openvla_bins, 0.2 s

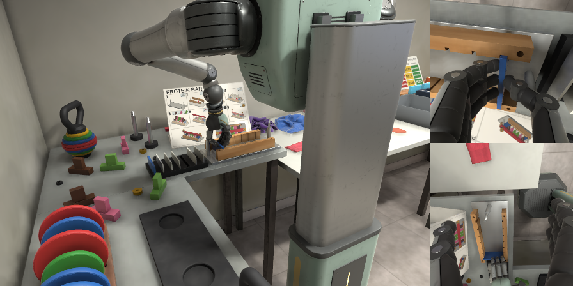R 333 -231 1233, 4 92 40, 45 34 -83, 126, tips 0 -75 145, 23 74 147, 0 74 147, -23 74 147. L 18 1 1213, 10 82 57, -90 32 -30, 2, tips 0 10 144, 23 -9 146, 0 -9 147, -23 -9 146. Base. Camera 548, -4 -92 -39

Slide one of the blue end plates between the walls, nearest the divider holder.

128 128 128 128 128 128 255 128 128 128 128 128 128 128 128 128 128 128 128 129 129 128 128 128 128 0 128 145 140 128 119 133 128 117 134 128 118 133 128 128 128
